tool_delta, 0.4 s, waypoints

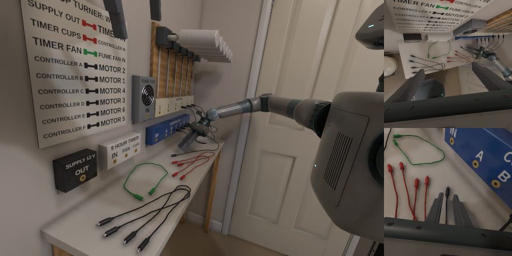R -21 351 906, -61 70 -36, -52 0 86, 26. L -122 -112 415, 0 85 52, 29 -50 82, 128. Base. Camera 403, 3 25 97, 99 -10 0

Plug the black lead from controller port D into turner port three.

R507500546500500501500 L501499500500500500500 B500500500
